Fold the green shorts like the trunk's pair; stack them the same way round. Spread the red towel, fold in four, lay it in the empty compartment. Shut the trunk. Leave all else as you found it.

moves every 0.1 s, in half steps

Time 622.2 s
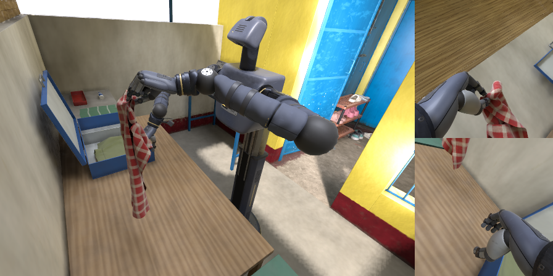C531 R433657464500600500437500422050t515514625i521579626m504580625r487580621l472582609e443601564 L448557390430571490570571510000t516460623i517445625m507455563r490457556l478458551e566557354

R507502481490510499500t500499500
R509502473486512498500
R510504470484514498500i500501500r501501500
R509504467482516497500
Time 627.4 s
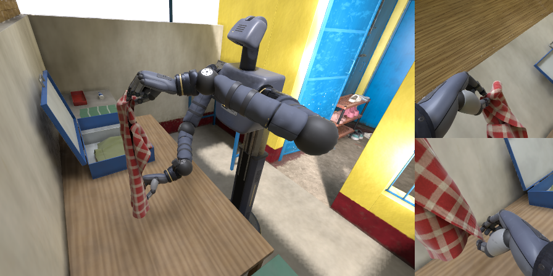C531 R442660390464547419407485532015t516533623i521562625m504564625r488565621l472567609e479642501 L448557389430571490570571510000t516460623i517445625m507455563r490457556l478458551e566557354

Rt499501501i500496500m500496501l500495500
Rt499500501m500496500r500496500
Rt500502499i500498499m500499499r500495500l500495500
R500500500t501515495i500492497m500496498r500494500l500494500
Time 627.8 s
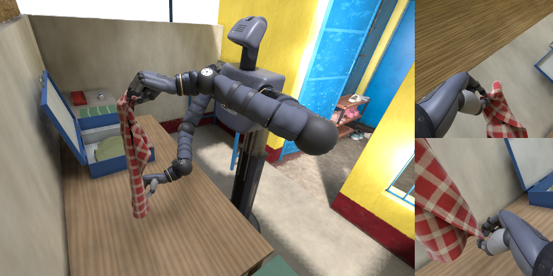C531 R442660390464547419407485532010t515534623i521559625m504560625r488558622l472560610e479642500 L448557389430571490570571510000t516460623i517445625m507455563r490457556l478458551e566557354

Rt502523491i500487496m500494498
Rt502522491i500488496m500493498
Rt503520491i499488495
Rt503519490i498486494m501495498r500498500l500498500
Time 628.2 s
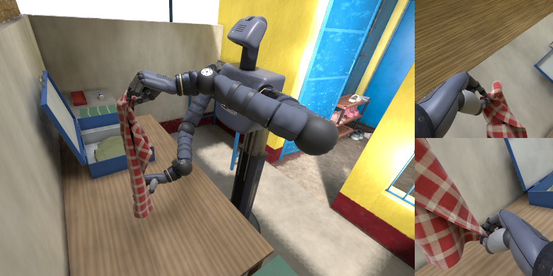C531 R442660390464547419407485532000t515545621i521556624m504555623r488555622l472557609e479641500 L448557389430571490570571510000t516460623i517445625m507455563r490457556l478458551e566557354

Rt503519490i498485494
Rt504520490i499484494m500495498r500498500l500498500
Rr500498500l500498500
Ri500483493m500494498
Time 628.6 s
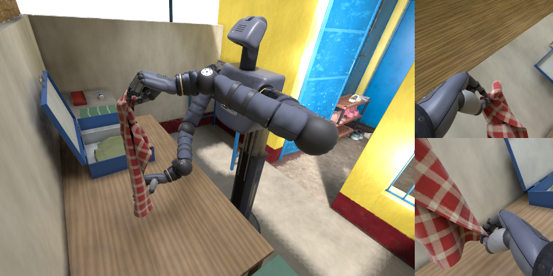C531 R442660390464547419407485532000t514545621i519556625m504554623r488552622l472554609e479641500 L448557389430571490570571510000t516460623i517445625m507455563r490457556l478458551e566557354

Rt504521490r500498500l500498500
Rm501494498
Ri501482493
Rr500499500
